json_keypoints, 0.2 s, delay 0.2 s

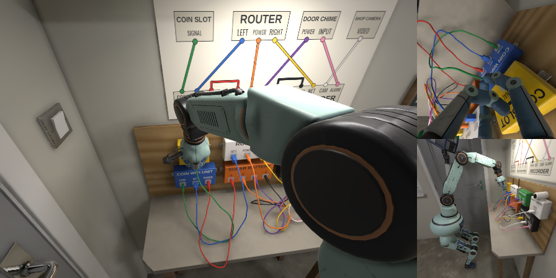R 544 179 994, 26 0 -96, 96 0 26, 12, tips 0 27 99, 7 -1 144, -7 -1 144. Base. Head -8 34. Camera 68 198 1428, 82 -11 -56, -13 -99 0
{"arm": {"points": [512.7, 179.4, 1109.5, 529.1, 179.0, 989.5, 559.7, 179.0, 997.9], "thumb": [0.0, 27.3, 99.1], "index": [7.3, -1.4, 143.6], "middle": [-6.9, -0.9, 143.8]}, "base": [0.0, 0.0, 0.000], "head": [-0.132, 0.596]}

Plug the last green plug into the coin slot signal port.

{"arm": {"points": [512.7, 180.2, 1110.6, 528.8, 179.6, 990.0, 566.9, 179.6, 1001.7], "thumb": [0.0, 27.3, 100.0], "index": [-13.0, 0.6, 132.6], "middle": [13.1, 1.0, 132.8]}}
